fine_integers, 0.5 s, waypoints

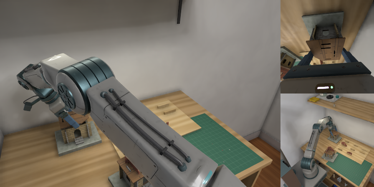R 698 173 110, 1 -44 -90, 100 1 0, 95. Base. Camera 23 202 592, 77 -38 -51, -43 -90 1
69782,17325,10961,19543,19763,-4511,9500,0,0,0

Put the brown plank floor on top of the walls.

69782,17325,9361,19539,19765,-4519,8171,-11,0,-6
